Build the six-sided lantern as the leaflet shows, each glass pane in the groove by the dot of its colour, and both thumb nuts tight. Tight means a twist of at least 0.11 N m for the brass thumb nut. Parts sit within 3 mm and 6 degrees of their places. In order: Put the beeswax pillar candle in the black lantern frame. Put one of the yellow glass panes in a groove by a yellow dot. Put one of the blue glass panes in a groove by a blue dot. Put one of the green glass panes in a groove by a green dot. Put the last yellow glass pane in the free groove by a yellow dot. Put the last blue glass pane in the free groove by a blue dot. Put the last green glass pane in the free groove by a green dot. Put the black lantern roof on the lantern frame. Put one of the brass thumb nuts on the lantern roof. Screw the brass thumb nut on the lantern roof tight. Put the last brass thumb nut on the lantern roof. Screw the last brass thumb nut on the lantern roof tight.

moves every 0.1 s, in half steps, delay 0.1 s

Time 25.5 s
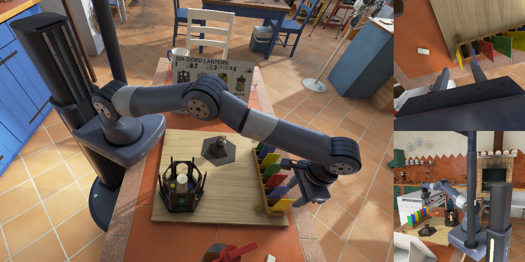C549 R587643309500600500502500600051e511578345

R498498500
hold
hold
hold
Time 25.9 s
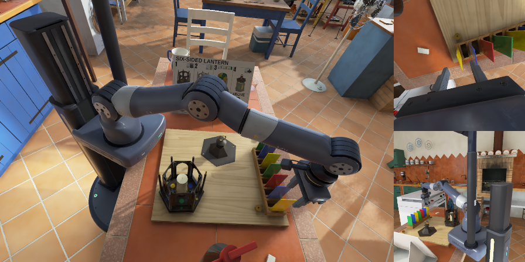C549 R587643309500600500502500600051e511578345

hold
hold
R496498499
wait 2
R498498500500500500472
R498508500
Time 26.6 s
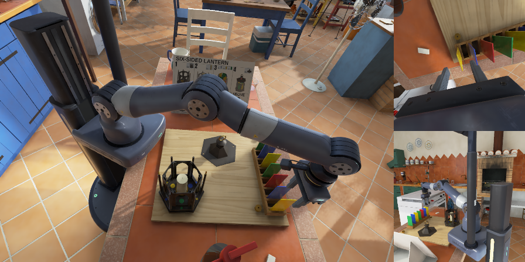C549 R587643308500600500502500600051e511577345

R498522500
R498532500
R500532500
R500530500
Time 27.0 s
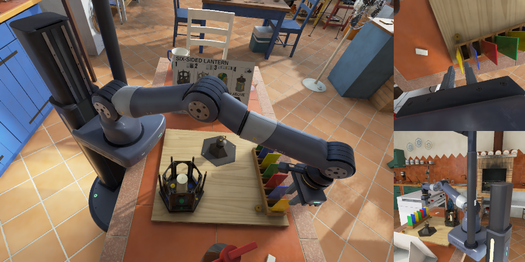C549 R587648308500600500501500600023e511578345

R498528500
R498514500
hold
hold
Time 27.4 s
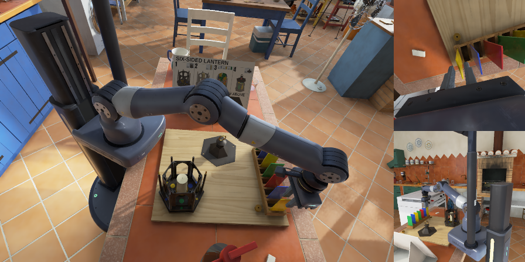C549 R587653308500600500501500600023e512580345

R498498500502500500476
hold
hold
hold
hold
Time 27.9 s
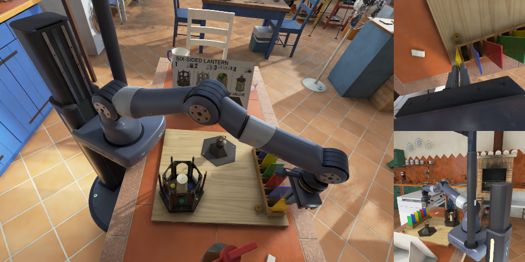C549 R588653309500600500501500600003e512581344

hold
R498494500
R498476500
R498456500
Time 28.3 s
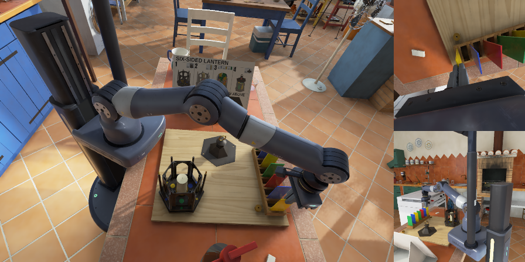C549 R587652309500600500501500600002e512581344

R498446500
R498448499
R498468499
R498488500
